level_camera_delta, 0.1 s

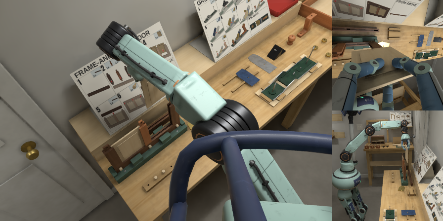R -103 655 589, 26 91 32, 93 -32 17, 17, tips 0 -16 146, 15 9 147, -14 9 148. Base. Camera 1890, -8 82 56, 100 10 0

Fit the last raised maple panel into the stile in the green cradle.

R484489469496502498485t500503499i496500499m508495496 B500500500
